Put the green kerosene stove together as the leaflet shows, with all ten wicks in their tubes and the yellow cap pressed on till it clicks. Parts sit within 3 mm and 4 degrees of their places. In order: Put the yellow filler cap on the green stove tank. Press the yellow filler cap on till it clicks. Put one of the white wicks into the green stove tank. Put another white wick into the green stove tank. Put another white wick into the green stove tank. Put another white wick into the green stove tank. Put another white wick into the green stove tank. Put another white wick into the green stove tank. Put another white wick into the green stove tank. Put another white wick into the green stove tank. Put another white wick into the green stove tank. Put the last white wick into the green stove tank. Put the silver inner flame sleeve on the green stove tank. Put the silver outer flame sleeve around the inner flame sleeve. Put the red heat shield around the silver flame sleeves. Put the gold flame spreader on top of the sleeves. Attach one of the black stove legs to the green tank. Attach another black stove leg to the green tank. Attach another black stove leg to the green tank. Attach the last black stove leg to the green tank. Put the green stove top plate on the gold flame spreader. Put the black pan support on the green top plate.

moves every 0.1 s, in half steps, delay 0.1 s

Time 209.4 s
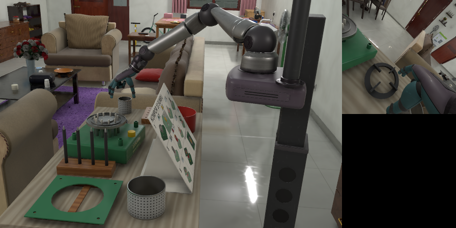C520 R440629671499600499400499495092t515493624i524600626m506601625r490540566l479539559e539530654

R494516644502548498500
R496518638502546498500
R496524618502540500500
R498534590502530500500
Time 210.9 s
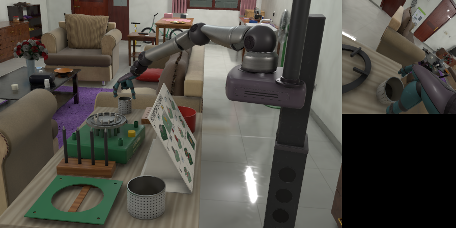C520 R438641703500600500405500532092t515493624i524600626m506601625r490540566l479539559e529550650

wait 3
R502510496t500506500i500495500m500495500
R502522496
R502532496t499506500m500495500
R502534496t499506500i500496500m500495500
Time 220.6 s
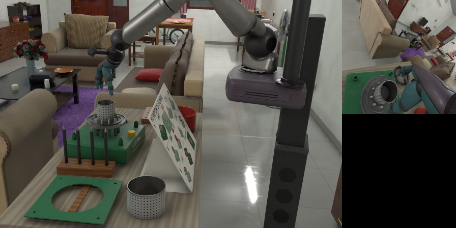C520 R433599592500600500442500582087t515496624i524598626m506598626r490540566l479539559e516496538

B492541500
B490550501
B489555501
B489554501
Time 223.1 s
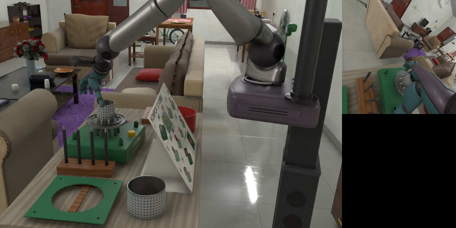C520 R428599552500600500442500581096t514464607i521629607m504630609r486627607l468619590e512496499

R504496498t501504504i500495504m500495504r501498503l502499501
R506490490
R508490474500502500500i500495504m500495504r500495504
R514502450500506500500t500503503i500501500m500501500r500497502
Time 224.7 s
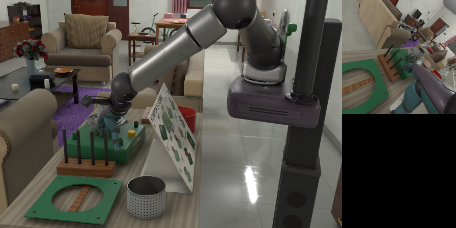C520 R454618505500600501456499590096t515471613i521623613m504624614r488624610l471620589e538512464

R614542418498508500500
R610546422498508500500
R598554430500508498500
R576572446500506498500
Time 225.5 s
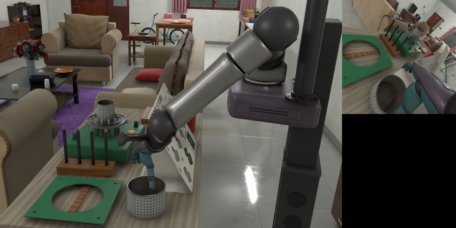C520 R479637486500600501462499593096t515470613i521623613m504624614r488624610l471620589e554523455

hold
R502504500
hold
R502500502
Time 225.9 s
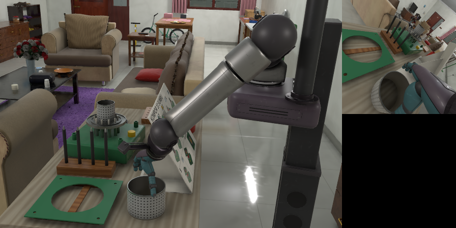C520 R480640486500600500462500593096t515470613i521623613m504624614r488624610l471620589e554525454

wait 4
R500498502
hold
hold
R498512504t500505503i500494504m500495504r500495504l501498503
R498526504
R498538504i500495504m500495504r500495504l501496504
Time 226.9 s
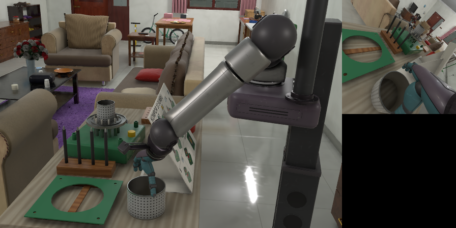C520 R479640486500600500462500593096t515471613i521622614m504623615r488623611l471620590e553525454

R500540504500502502500i500496503m500494503r500495504l500495505
R500530502i500495503m500494503r500495504l500495505
Rt500501501i500494504m500495503r500494504l500495504
R502506502498500500500t500503502i500495503m500496503r500493504l500495504
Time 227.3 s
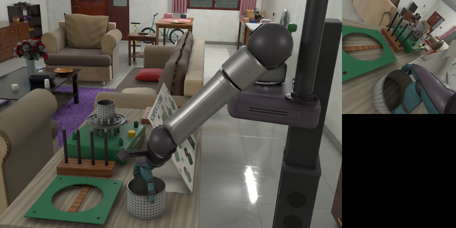C520 R479647487500600500463499593096t515476616i521614619m504614620r488615618l472612597e552530454

Rt500504503i500500499m500496503r500493503l500491506
Rt500501500i500501499m500495503r500493502
Rt500499499m500495502r500494501
Rt500501500m500499500r500500501l500501499
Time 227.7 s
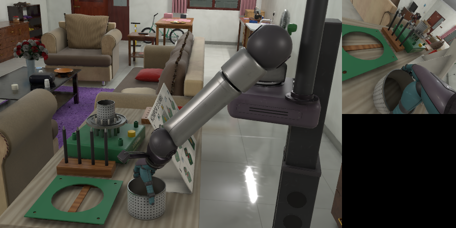C520 R479647487500600500463500593096t515477617i521614619m504610624r488607621l472602603e551530454

Rt499510504i500496502m500499500r500501500
Rt499518506i500492503m500497500
Rt500519506i500490503m500494501r500496501
Rt499514503i499489503m500491501r500494502
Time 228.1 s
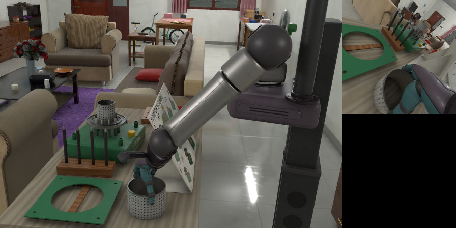C520 R479647486500600499463500593096t516484620i521614620m504611623r488609621l472601604e551530454

Rm500490502
Rt497512502i499491503l500502499
Rt496511502m501489502r501493502
hold
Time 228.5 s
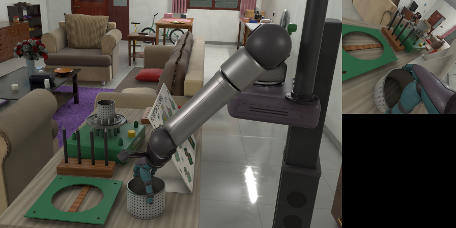C520 R479647487500600499463501593096t517485621i521613619m503612623r487609621l472602604e551530454

Rt495510502i499490504l500502499
R500498500
R500482502t494510502r502492502
R498462504
R490428512
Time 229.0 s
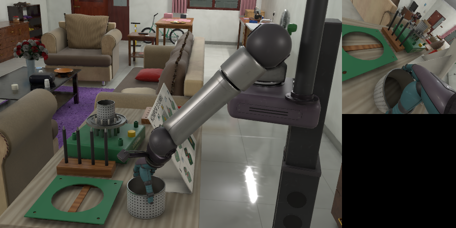C520 R479646487500600499463501593096t516485621i521613620m504612623r487608621l472605602e551529454

R480400522
R464380538t495509502l500499501
R446376554
R432384570
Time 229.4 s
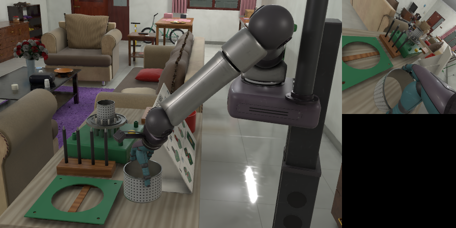C520 R475631490500600499463500593096t515484621i521613620m504611623r487608621l472604603e552520456

R420394580
R414404590
R410410592
R406414594
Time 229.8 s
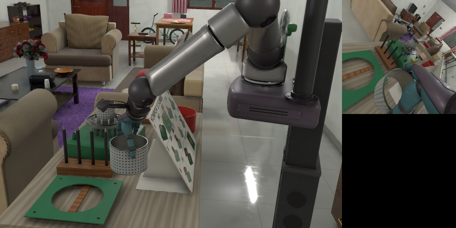C520 R463615501500600499463501593096t514483621i521612620m504611624r487608621l472603603e545508463

R406416594t497509501r502492502l500501499
R406416598
R410414598
R414412600502498502500i498490503l500503498
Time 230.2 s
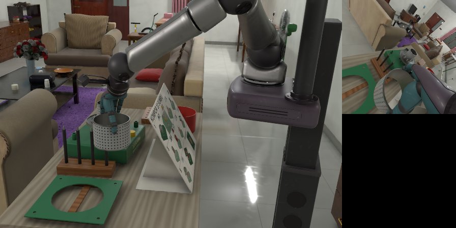C520 R447603515500600499463501593096t514484620i521612620m504611624r488608621l472604602e534502472

R420408602
R428406604
R436404608
R444402610500500500500
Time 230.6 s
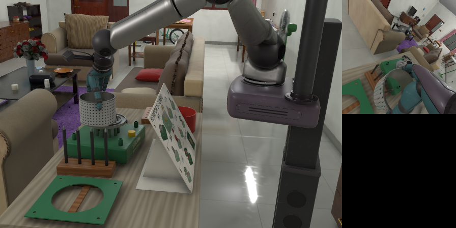C520 R433587533500600500462500592096t515484620i521611620m504611624r488608621l472607600e523496485

R454398612
R464396614
R474394614
R488396612500498500500
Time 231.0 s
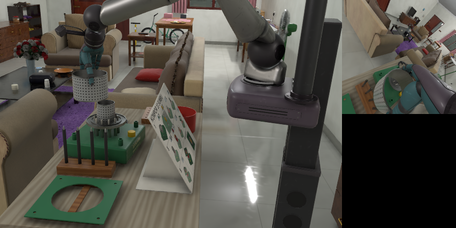C520 R426572550500600500462500592096t515484620i521611620m504611624r488608621l472607600e518491497

R498402604m501490501r502492502
R506418586
R510434568
R512446558
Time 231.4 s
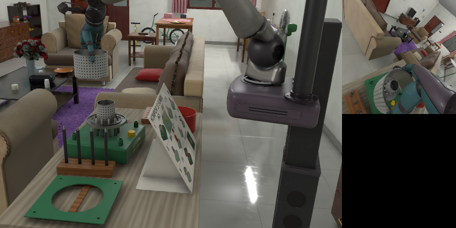C520 R425560563500600500461500592096t515484620i521611620m504610624r488607621l472607600e518486504

R516450558
R520452578
R526460596
R528494604e490494544
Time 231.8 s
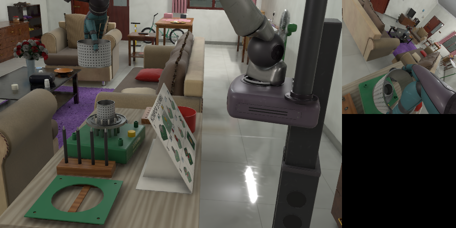C520 R427552573500600500461500592096t515484620i521611620m504610624r488607621l472607600e519483510

R526536600e478506538
R522584580t497508502m501490502r502491502e466522526
R518618560e456534520
R514638540e452544512
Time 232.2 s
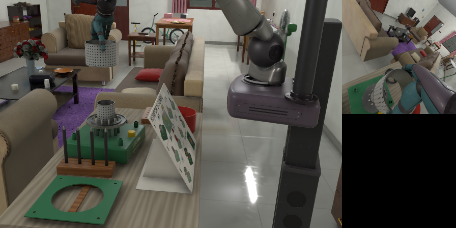C520 R430558587500600500461500592096t515483620i521611620m504610624r488607621l472607600e516482516

R512648526e448552508
R508650518e446560504
R506644510e446564502
R506626506e452562502
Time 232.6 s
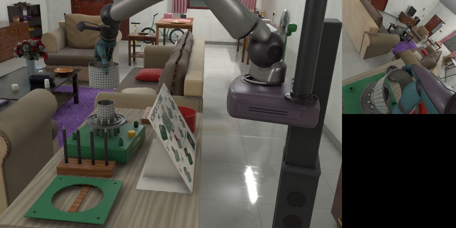C520 R431581591500600500461500592096t515483620i521611620m504610624r488607621l472607600e509490518

R506606502e460554500
R504588502500500502500e466548500
R504576500
R504570502
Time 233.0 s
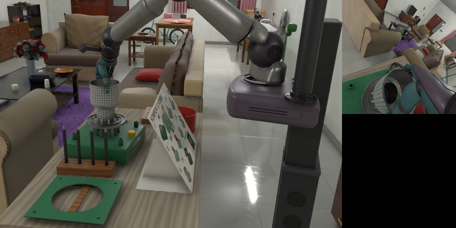C520 R431599592500600500461500592096t515483620i521611620m504610624r488607621l472607600e501500518

R504566502
R502562502
R502554500
R502536500
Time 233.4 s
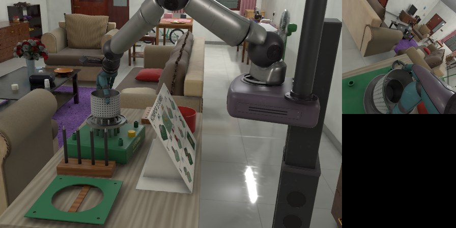C520 R431608592500600500461500592096t515483620i521611620m504610624r488607621l472607600e498505518

hold
hold
hold
hold
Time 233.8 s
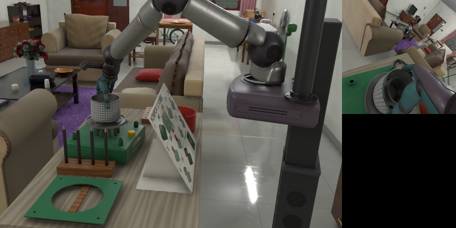C520 R431612592500600500461500592096t515483620i521611620m504610624r488607621l472607600e496508518

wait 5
R504506502
R504512502498500498500
R504520502
R504518502
R504514502
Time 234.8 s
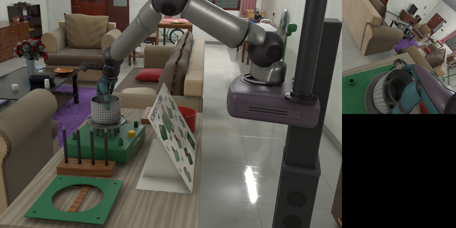C520 R431614592500600499461501592096t515483620i521611620m504610624r488607621l472607600e495509519

hold
hold
hold
hold
hold
